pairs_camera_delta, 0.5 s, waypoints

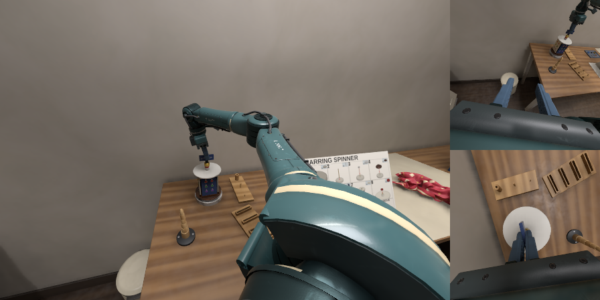R -82 31 705, 22 85 47, 20 43 -88, 5. L -444 195 138, 7 14 99, 100 3 -8, 45. Base. Head -56 26. Camera 1437, 0 -89 -45

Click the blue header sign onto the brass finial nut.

R: position x=+0 y=-1 z=-2 rotation rx=+0.5 ry=+0.0 rz=+0.0 grip=+26 | L: position x=+0 y=+1 z=-1 rotation rx=+0.1 ry=+0.0 rz=+0.0 | base forward=+0 left=+0 turn_left=+0.0
